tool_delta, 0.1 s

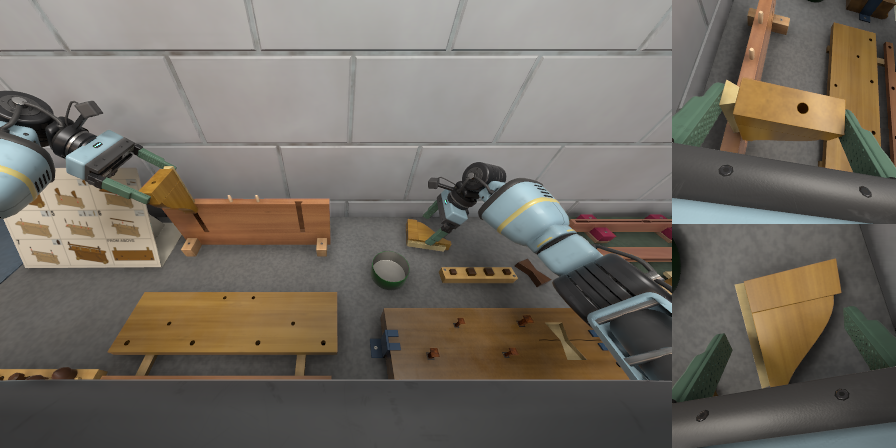R 290 518 471, -34 94 6, 20 0 98, 103. L -400 301 411, 76 65 -1, -1 0 -100, 100. Base. Head 0 47. Camera 1400, 0 73 68, 100 0 0

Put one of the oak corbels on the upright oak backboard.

R501502500500500500500 L477496520499496498483 B500500500
